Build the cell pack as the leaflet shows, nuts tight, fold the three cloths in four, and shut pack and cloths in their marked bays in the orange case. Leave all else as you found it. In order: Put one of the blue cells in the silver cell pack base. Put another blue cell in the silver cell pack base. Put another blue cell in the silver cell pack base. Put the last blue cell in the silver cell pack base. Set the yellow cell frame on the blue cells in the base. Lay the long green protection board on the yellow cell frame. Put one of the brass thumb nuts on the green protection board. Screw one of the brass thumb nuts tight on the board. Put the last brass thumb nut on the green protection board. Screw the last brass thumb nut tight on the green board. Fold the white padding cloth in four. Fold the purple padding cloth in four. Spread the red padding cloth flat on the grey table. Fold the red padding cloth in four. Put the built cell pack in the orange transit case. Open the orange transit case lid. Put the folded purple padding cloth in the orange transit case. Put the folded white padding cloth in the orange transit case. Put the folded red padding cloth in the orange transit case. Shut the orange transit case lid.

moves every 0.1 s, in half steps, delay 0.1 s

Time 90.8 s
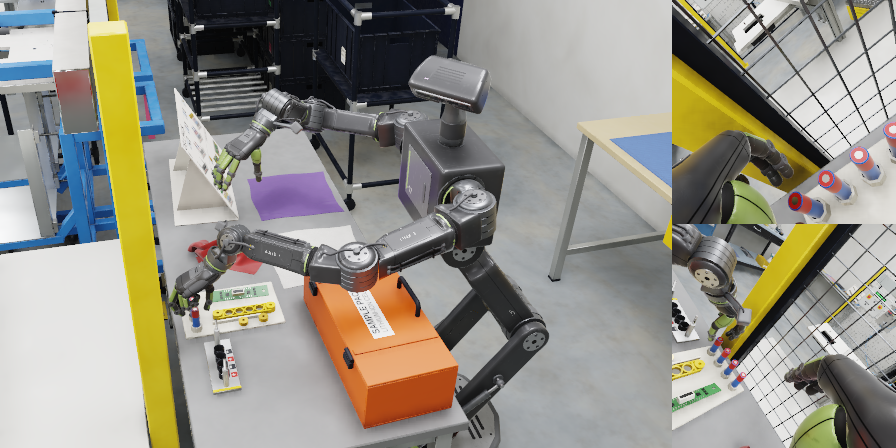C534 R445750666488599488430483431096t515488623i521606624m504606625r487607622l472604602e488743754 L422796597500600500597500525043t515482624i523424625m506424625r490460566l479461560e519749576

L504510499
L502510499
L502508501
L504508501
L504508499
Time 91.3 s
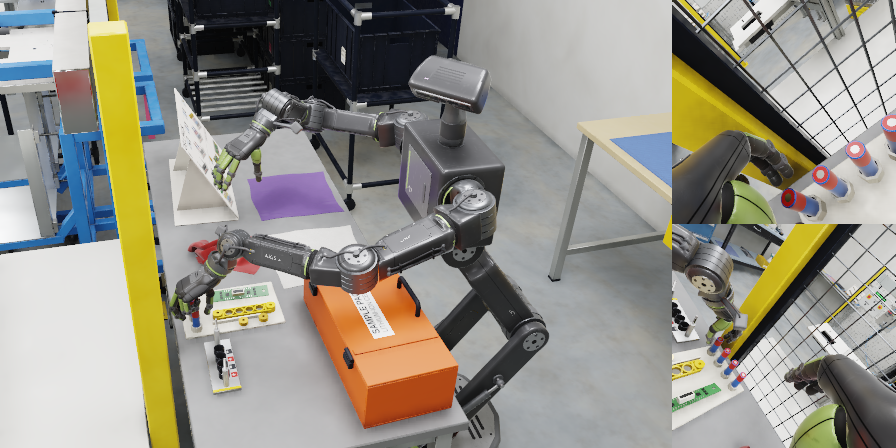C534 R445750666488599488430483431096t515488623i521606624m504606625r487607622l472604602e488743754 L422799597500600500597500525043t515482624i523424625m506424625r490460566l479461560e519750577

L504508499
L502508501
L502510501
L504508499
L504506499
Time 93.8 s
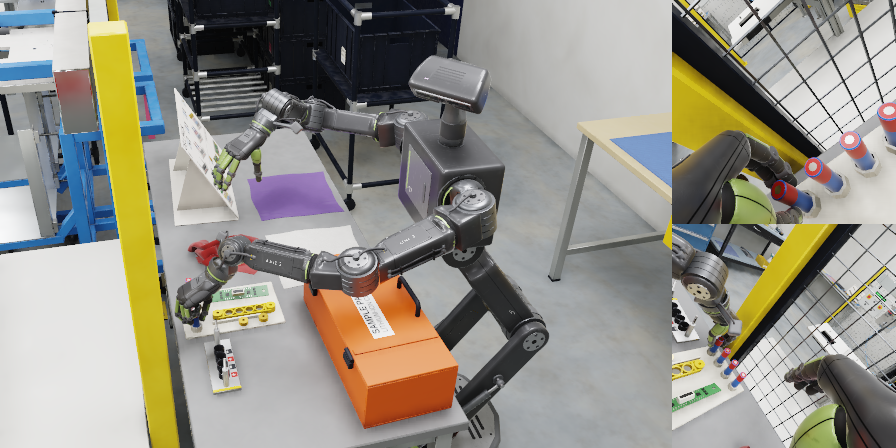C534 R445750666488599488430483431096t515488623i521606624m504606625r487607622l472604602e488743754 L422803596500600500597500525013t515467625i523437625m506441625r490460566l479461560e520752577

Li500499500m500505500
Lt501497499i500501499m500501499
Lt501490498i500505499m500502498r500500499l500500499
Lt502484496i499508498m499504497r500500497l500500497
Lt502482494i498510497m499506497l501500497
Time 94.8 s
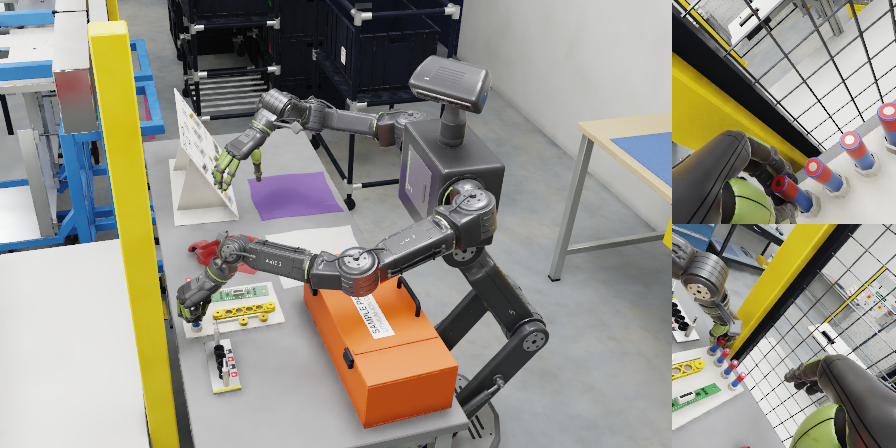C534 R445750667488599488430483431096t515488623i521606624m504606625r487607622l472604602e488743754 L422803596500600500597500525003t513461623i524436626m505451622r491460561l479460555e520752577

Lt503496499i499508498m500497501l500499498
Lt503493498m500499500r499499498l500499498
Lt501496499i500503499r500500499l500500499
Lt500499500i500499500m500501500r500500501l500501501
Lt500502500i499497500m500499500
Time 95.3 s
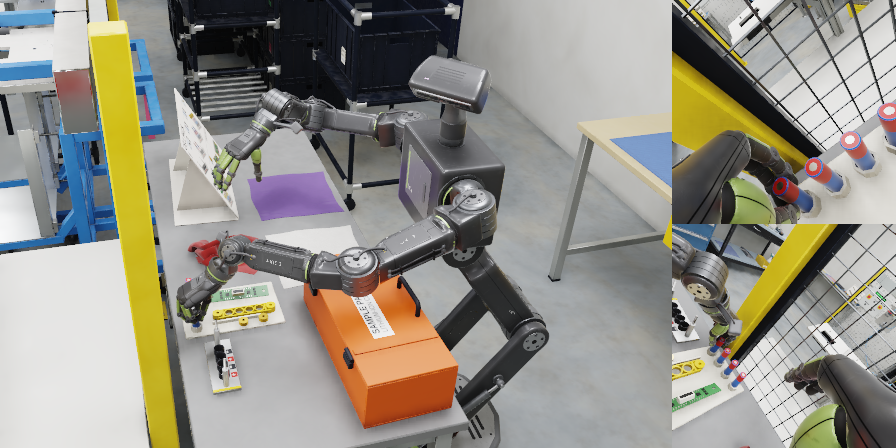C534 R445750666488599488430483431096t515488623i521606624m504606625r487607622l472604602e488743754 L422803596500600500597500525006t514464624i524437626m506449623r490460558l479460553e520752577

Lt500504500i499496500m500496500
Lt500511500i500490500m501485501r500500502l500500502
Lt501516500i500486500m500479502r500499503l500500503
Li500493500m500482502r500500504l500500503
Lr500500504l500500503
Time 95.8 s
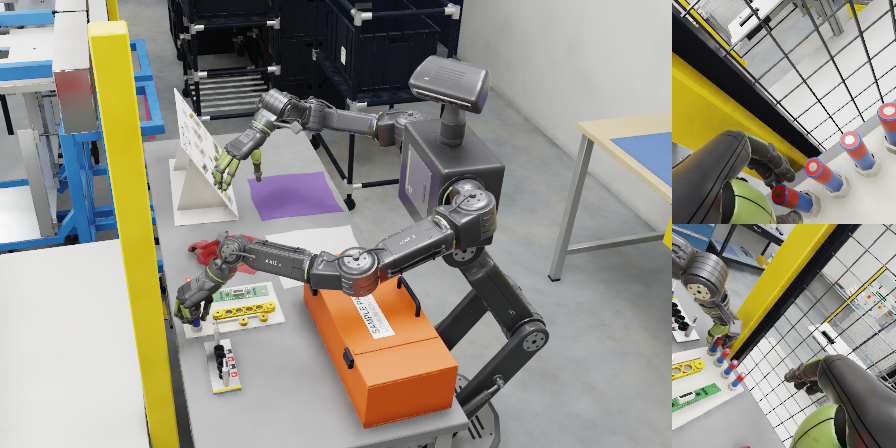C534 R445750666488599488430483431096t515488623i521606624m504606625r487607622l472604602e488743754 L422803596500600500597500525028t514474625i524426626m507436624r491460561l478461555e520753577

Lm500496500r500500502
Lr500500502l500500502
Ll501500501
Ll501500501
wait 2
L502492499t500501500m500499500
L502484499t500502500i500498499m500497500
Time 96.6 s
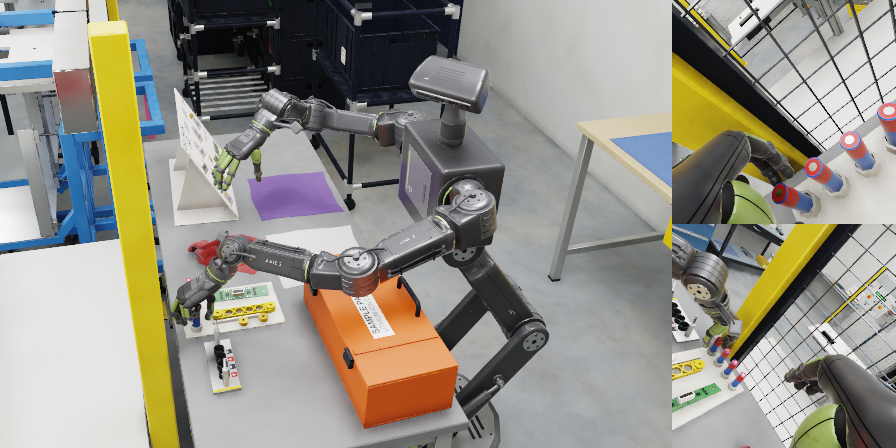C534 R445750666488599488430483431096t515488623i521606624m504606625r487607622l472604602e488743754 L422803596500600500597500525042t515482624i523424626m506425625r491460566l479461559e520752577

L504474501
L504466501t500504500i500496500m500496500
L504462499501500498500
L502462499
L502472499i500499500m500499500
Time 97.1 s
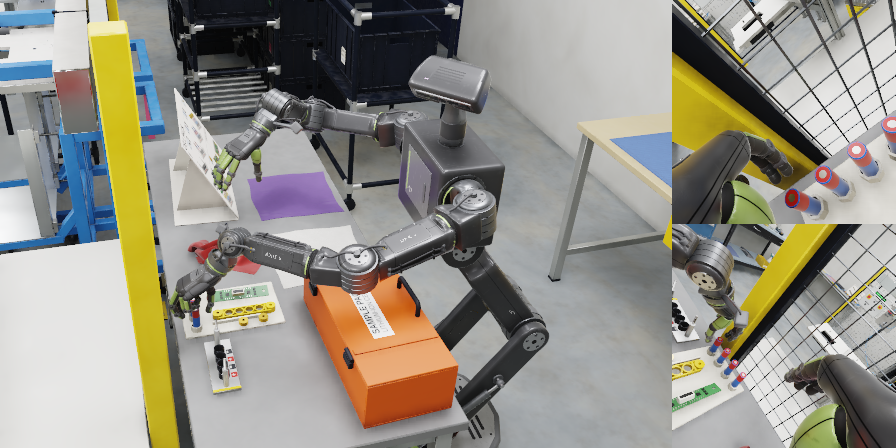C534 R445750666488599488430483431096t515488623i521606624m504606625r487607622l472604602e488743754 L422797596500600500597500525049t515485624i524421626m506421625r491460566l479461559e519749576

L504484501
L504490499
hold
hold
hold
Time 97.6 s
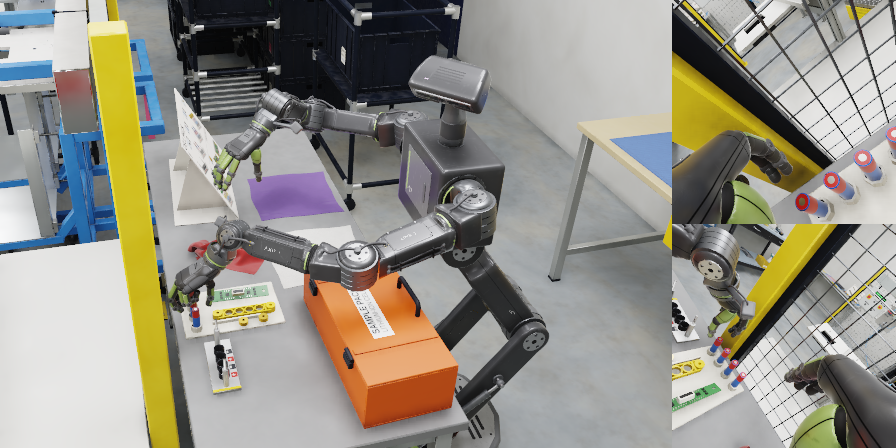C534 R445750666488599488430483431096t515488623i521606624m504606625r487607622l472604602e488743754 L422793596501600500597499525051t515486624i524420626m506420625r491460566l479461559e519748576

Lt500501500i500498500
Lt500507501i498492501m499510497
Lt500516501i495483501m499529479
Lt500522499i494480499m499535460
Lt501519498i494484497m500522460
Lm500508473
Lm501501488
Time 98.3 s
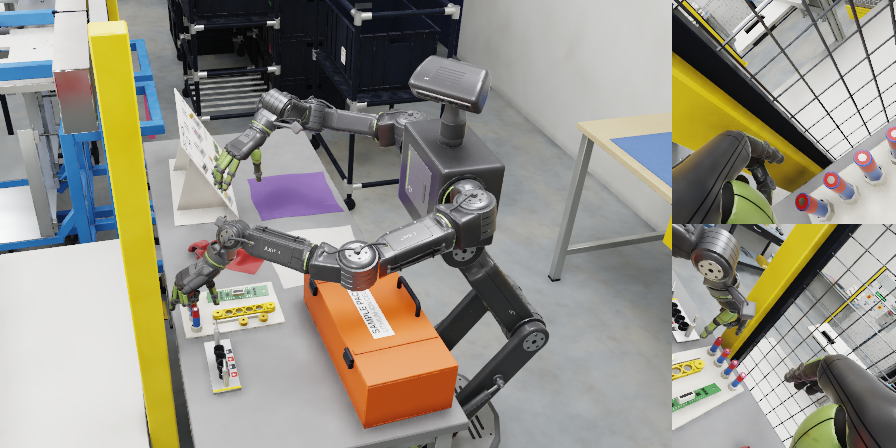C534 R445750666488599488430483431096t515488623i521606624m504606625r487607622l472604602e488743754 L422793596501600500597499525066t515508624i518398625m505455588r491460566l479461559e519748576

Lm501501494
hold
Lt500499500
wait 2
L502498501
hold
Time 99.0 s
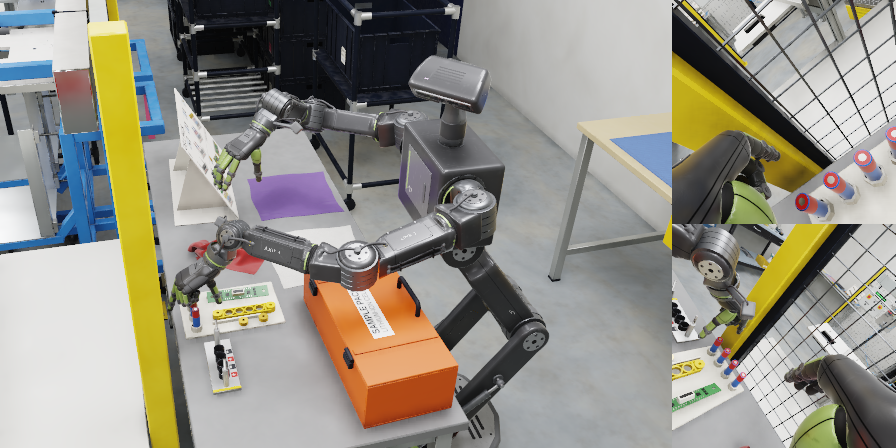C534 R445750666488599488430483431096t515488623i521606624m504606625r487607622l472604602e488743754 L422793596501600500597499525070t516511623i516395624m506456575r491460566l479461559e519748576

hold
L504498499
hold
Lt500499501i500502501
L502500499
L502502499t500495501i500501500
L502502501t500496501i500503501
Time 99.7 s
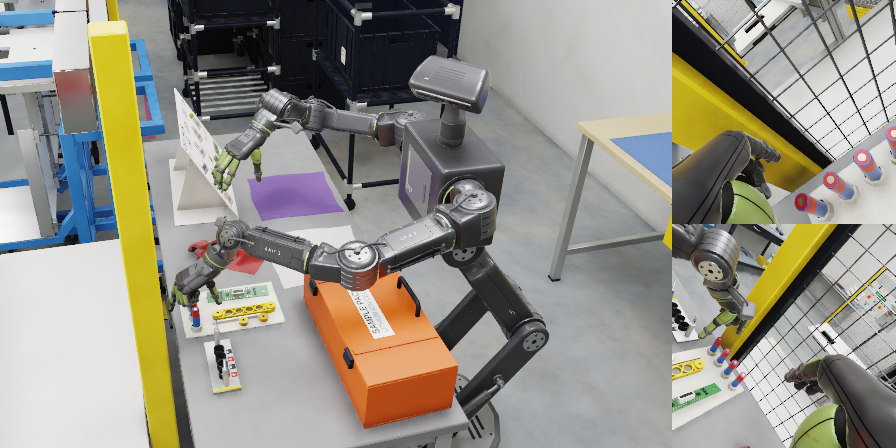C534 R445750666488599488430483431096t515488623i521606624m504606625r487607622l472604602e488743754 L422793596501600500597499525069t515510624i516397625m506456575r491460566l479461559e519748576

L502502501t499495501i499505501
L502502499t500491502i500511503m500500498r499500499l500500499
L502502499t500495500i500505500m500500499r499500501l500501500
L502502501i500503499r500500501
L502502501t500500499m500500501r500500501l500500501
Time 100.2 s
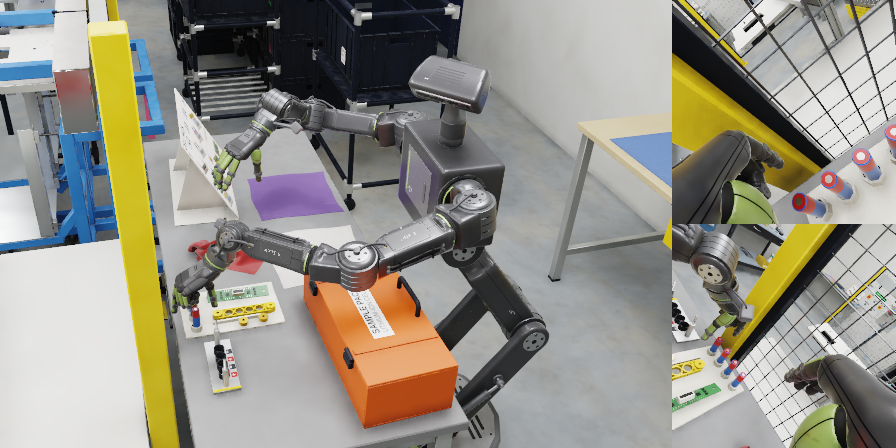C534 R445750666488599488430483431096t515488623i521606624m504606625r487607622l472604602e488743754 L422794597501600500597499525054t515500625i515406627m507456573r490460566l479461559e519748577

L502502499499500502500t500498499i500503499
L502502499t500496500i500506500
L502502499t500495500
L502502499t500495500i500506500
L504502499t500495500
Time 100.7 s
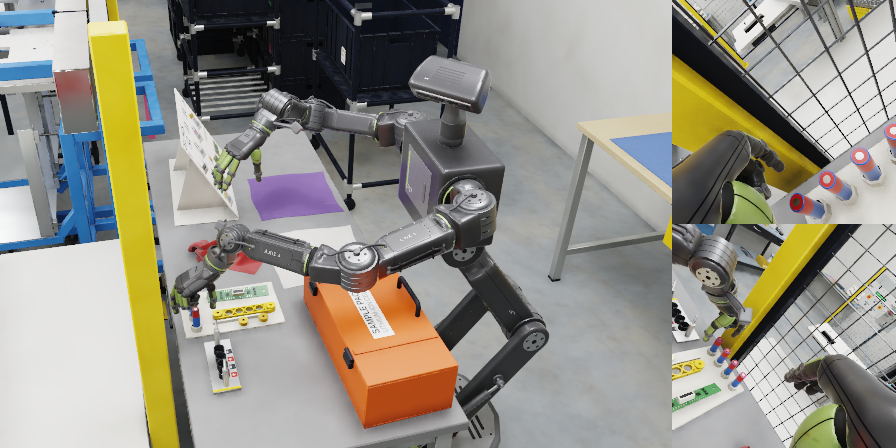C534 R445750666488599488430483431096t515488623i521606624m504606625r487607622l472604602e488743754 L422795597500600500597500525048t515497624i515411625m506456574r490460566l479461560e519749577

L504504501t500495500i500505500
L502504501t500495500
L502506499i500505500
L502508499t500496500
L504510499t500496500i500505500e495502506
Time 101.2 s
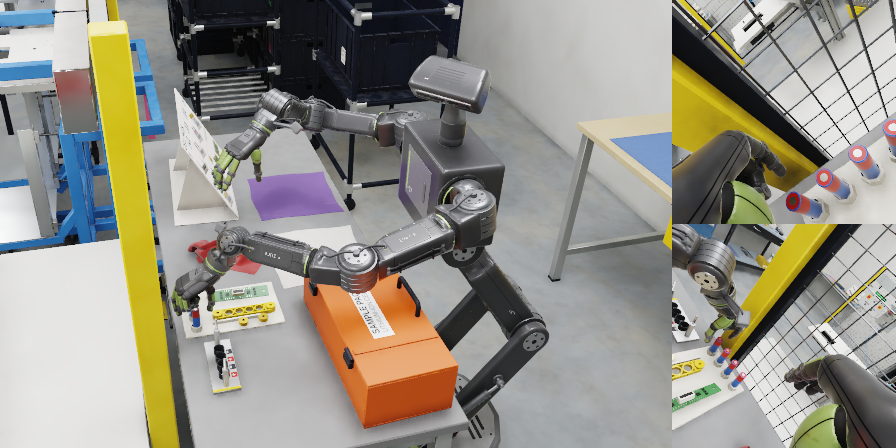C534 R445750666488599488430483431096t515488623i521606624m504606625r487607622l472604602e488743754 L422797597500600500597500525037t515490624i515418625m506456574r490460566l479461560e519750577

L504512501i500504500e495502506
L502512499t500496500i500505500e497500505
L502512499t500496500i500505500e498506507
L502510499t500496500i500504500
L504510501t500496500i500504500
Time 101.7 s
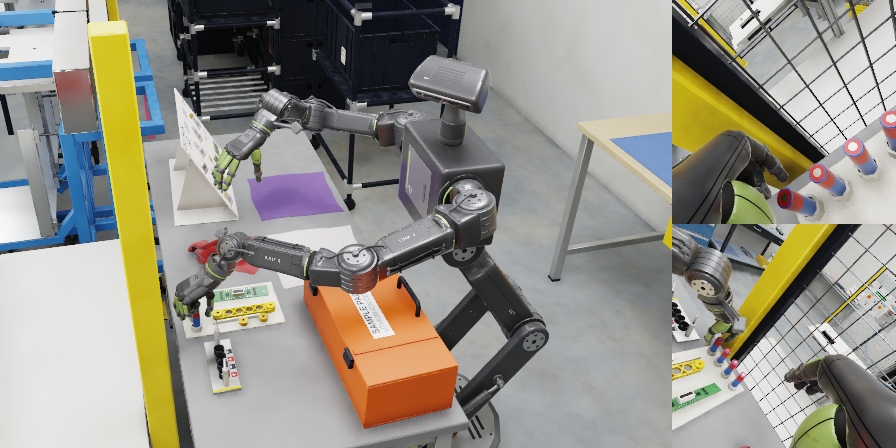C534 R445750666488599488430483431096t515488623i521606624m504606625r487607622l472604602e488743754 L422801597500600500597500525028t515484624i515425625m506456574r490460566l479461560e519751577

L504508501t500496500
L504504499t500496500
Lt499500500
Lt500495499i500505499m500500499r500500499l500500499
Lt500498500i500501500m499500500r500500499l501500500
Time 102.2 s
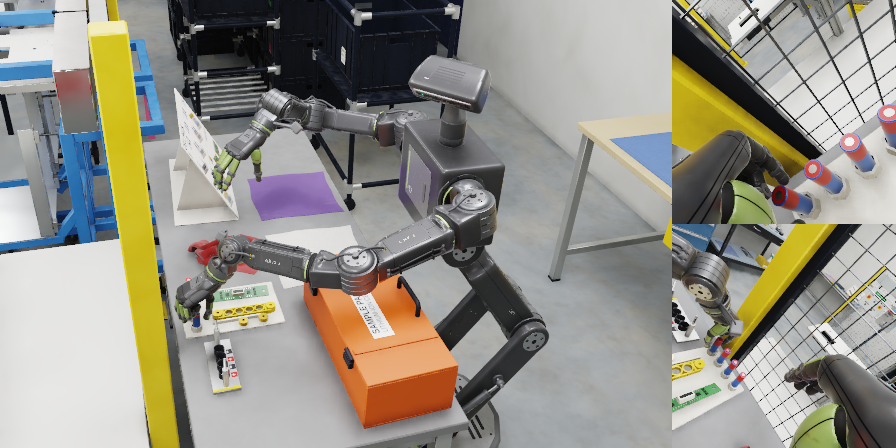C534 R445750666488599488430483431096t515488623i521606624m504606625r487607622l472604602e488743754 L422803597500600500597500525022t515480624i516428625m507456574r490460566l479461560e519752578

Lt500494499i500505499m500500499l500500499
Lt500501500i500498500m500500501r500500501l501500500
Lt500496500i500503500m500500499r500500499
Lm500500501r500500501l500500501
Li500502501
Lt499497500i499503500
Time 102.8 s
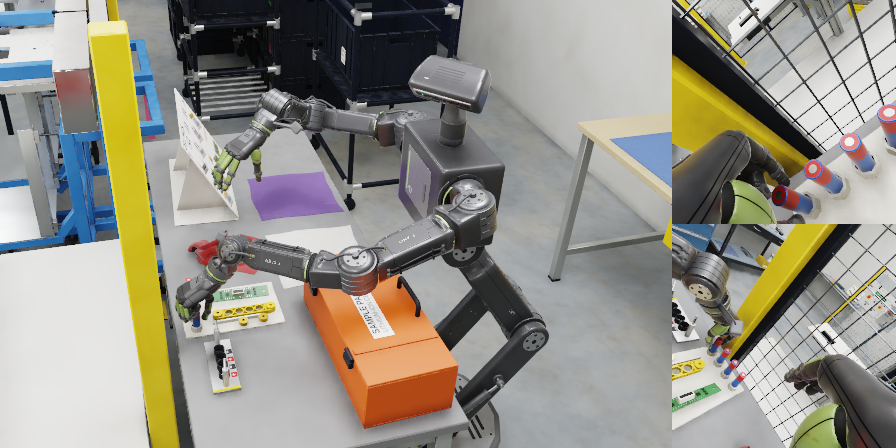C534 R445750666488599488430483431096t515488623i521606624m504606625r487607622l472604602e488743754 L422803597500600500597500525015t515474624i516432625m506457573r490460566l479461559e519752578

Lt499497500i499504500
Lt500497500i500505500
Lt500497500i500504500
Lt500497500i500505500
Lt500497500i500505500
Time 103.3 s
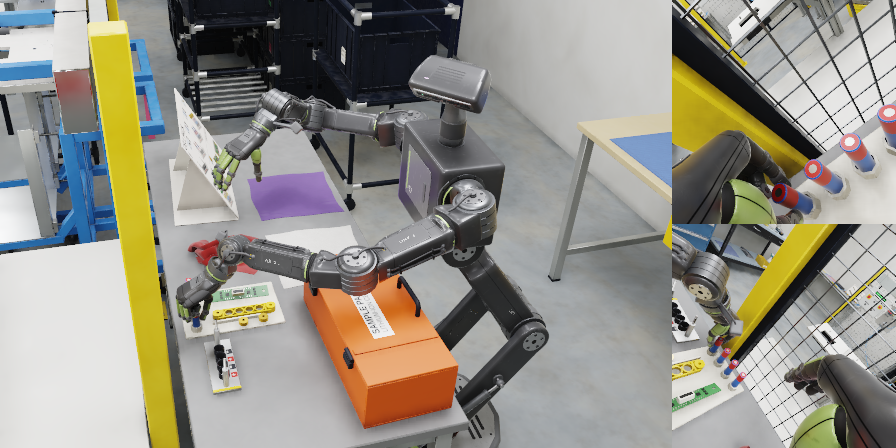C534 R445750666488599488430483431096t515488623i521606624m504606625r487607622l472604602e488743754 L422803597500600500597500525008t515470624i515437625m506457574r490460567l478461560e519752577

Lt500497500i501505500
Li501503499r500500499l501500499
Lt501492498i501507497m500500497r500500497l501500497
Lt501490497i501508497
Lt501489497i501510497m500500497r500500497l501500497
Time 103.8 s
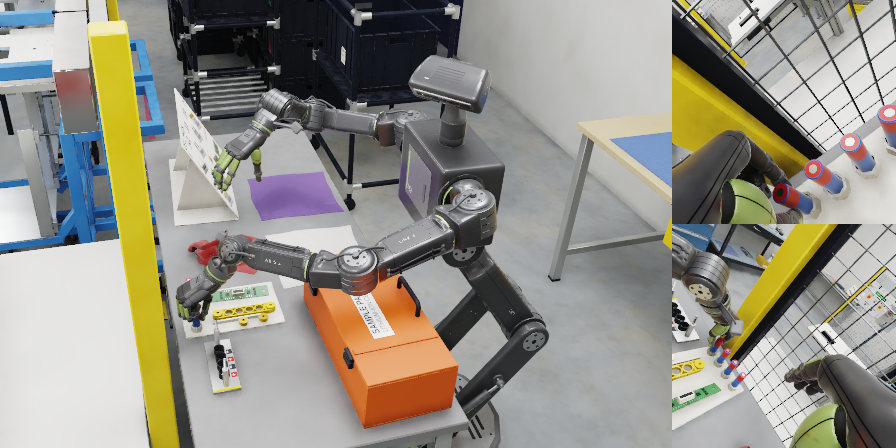C534 R445750666488599488430483431096t515488623i521606624m504606625r487607622l472604602e488743754 L422803597500600500597500525005t515469624i516441625m506456574r490460565l479461559e519752577

Lt501489497m500500497r500500497l501500497
Lm500500497r500500497
Li502510497m500500497r500500497l500500498
Lm500500497r500500497l500500498
Lt502494498i501505498m500500497l500500498
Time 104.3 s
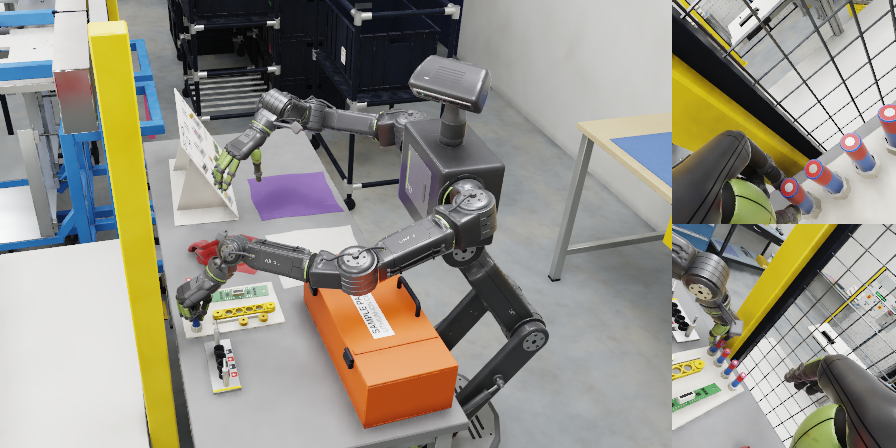C534 R445750666488599488430483431096t515488623i521606624m504606625r487607622l472604602e488743754 L422803596500600500597500526000t514464623i516445624m507456569r490460561l479461555e519752577

Lt501499500i500502500m500500499r500500499l500500499
L502498506t500502501i499498501m500500502r500500502l500500501
Lt500505501i499496501m500500502r500500502
Lt500507501i499494500
Lt501513501i499487500m500500502r500500502l500500502
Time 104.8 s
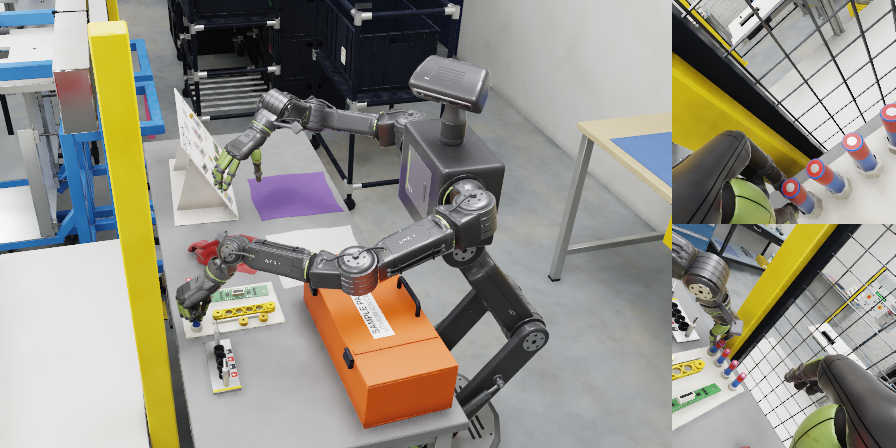C534 R445750666488599488430483431096t515488623i521606624m504606625r487607622l472604602e488743754 L422803596500600500597500525000t513464623i516444625m507456569r490461561l479461554e519752577

Lt502515501i499485500m500501503l500500503
Lt502509500i500489500m500501503r500500502
Lt501503500i500496500m500500502r500500502l500500503
Lm500500502r500500502
Lm500499502r500500502
Ll501500501
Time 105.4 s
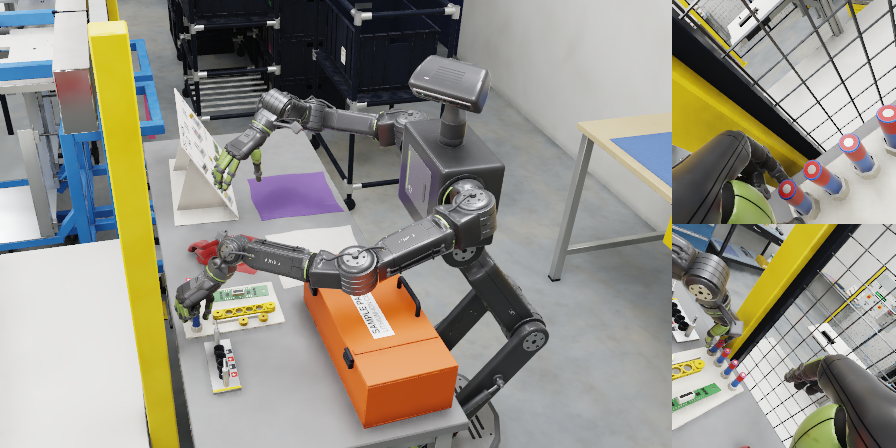C534 R445750667488599488430483431096t515488623i521606624m504606625r487607622l472604602e488743754 L422803597500600500597500525019t515477624i515429625m507457573r490461564l478461559e519752578

Lr500499501
Lr500499501
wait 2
L504496499t500501500i500499500
L504492499t500502500i500498500
L502486499
L502480501t500504500i500496500
L504476501
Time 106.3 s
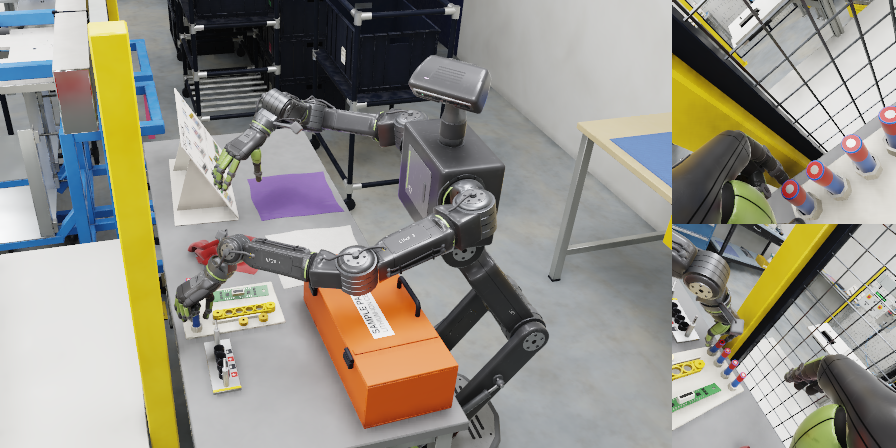C534 R445750666488599488430483431096t515488623i521606624m504606625r487607622l472604602e488743754 L422802596500600500597500525022t515479624i515428625m507456574r491460566l479461559e519752577

L504474499t500504500i500496500
L504476499
L504478499t500502500
L502484499
L502490499
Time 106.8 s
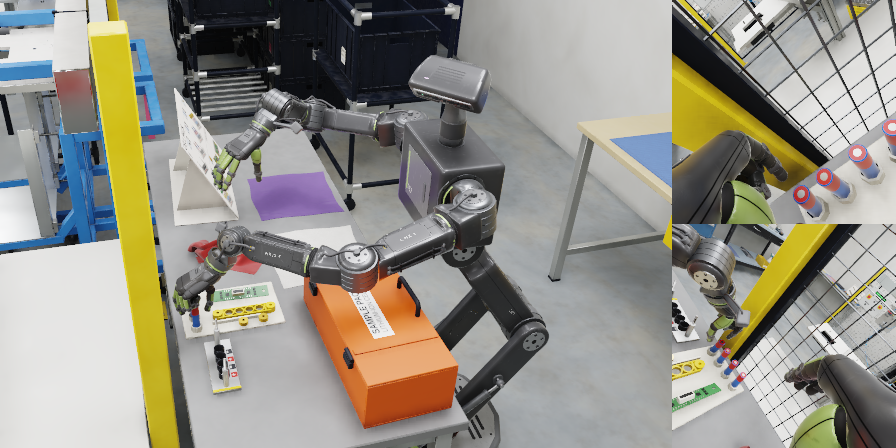C534 R445750666488599488430483431096t515488623i521606624m504606625r487607622l472604602e488743754 L422796597500600500597500525028t515483624i515423625m507456574r491460566l479461559e519749576

hold
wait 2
Lt500501500i500498501m499500501
Lt500507501i501491502m499500512
Lt500517501i504483501m498486535
Lt500524500i505476499m499463547
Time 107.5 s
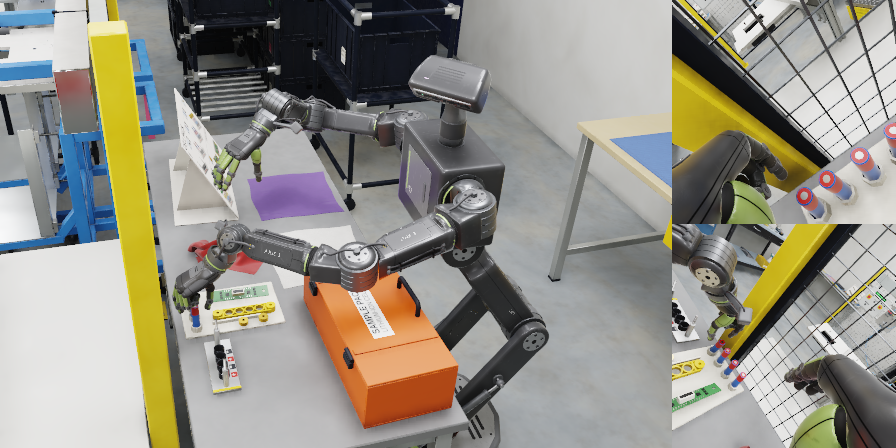C534 R445750666488599488430483431096t515488623i521606624m504606625r487607622l472604602e488743754 L422795597500600500597500525032t515485624i516420626m506457577r491460566l479461559e519749576

Lt500522498i506483498m501442537
Li505489498m502458518
Lm502473502
Lm500488499
hold
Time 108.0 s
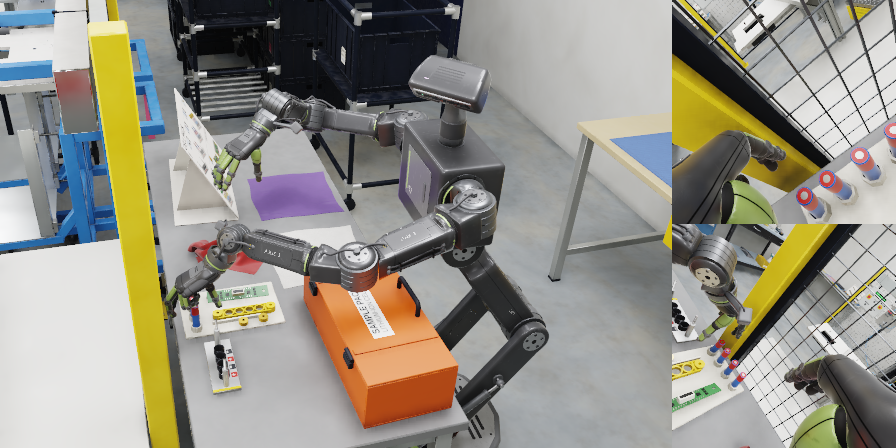C534 R445750666488599488430483431096t515488623i521606624m504606625r487607622l472604602e488743754 L422795597500600500597500525096t515512623i523397625m506401627r491460566l479461559e519749576

hold
Lt500499501i500499500m500500499
Lm500501500
hold
hold
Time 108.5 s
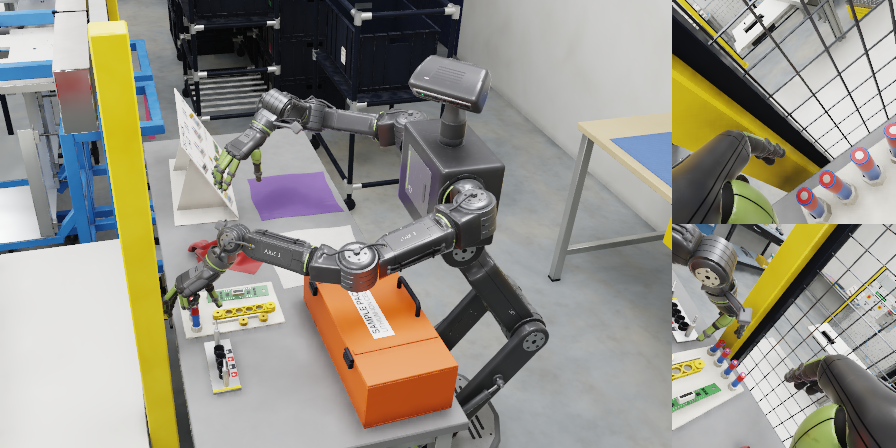C534 R445750666488599488430483431096t515488623i521606624m504606625r487607622l472604602e488743754 L422795597500600500597500525096t515512623i524395625m506394625r491460566l479461559e519749576

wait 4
Lt500498501i500502501m500502500
L502498501
Lt500496501i500505501m500504500
L502498501t500498501i500501501m501500500
L503500503502500499500t500494501i500501500m500502500r500500499
